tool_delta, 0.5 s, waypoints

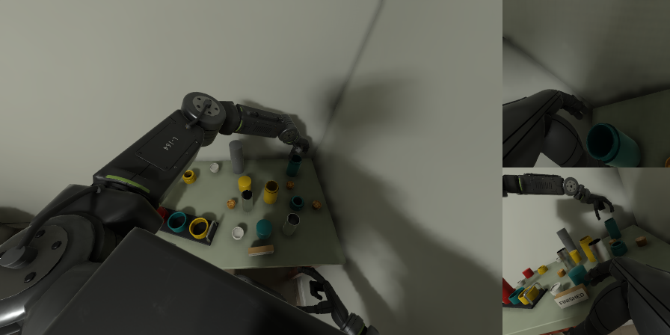R 137 576 25, -92 34 21, 22 0 98, 76, tips 13 -5 104, 20 84 105, 5 84 105, -8 34 56, -18 33 50. L 200 537 497, 0 100 -1, -84 0 -54, 72, tips 13 3 104, 20 -82 105, 5 -82 105, -8 -34 56, -18 -33 50. Base. Head 23 52. Camera 678, 0 78 62, 100 0 0

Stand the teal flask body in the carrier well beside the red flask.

R500500500t500500500i500500500m500500500l500500500 L495493529500499496500t500500500m500500500l501500500 B500500500
